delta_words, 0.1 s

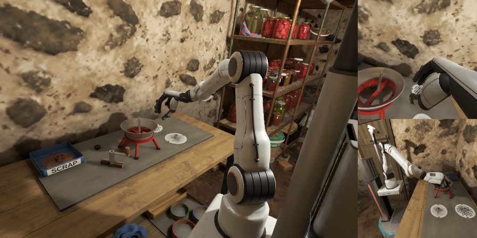R -62 471 1157, -46 89 6, -59 -35 73, 38, tips 21 36 176, 34 96 178, 9 96 178, -14 57 94, -31 55 85. Base. Camera 662, 3 39 92, 100 -8 0

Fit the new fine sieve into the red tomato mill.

R right 35 down 39 away 20 cw 1 tipright 10 close 1t500500500i500500500m500500500r500499500l501501499 B500500500
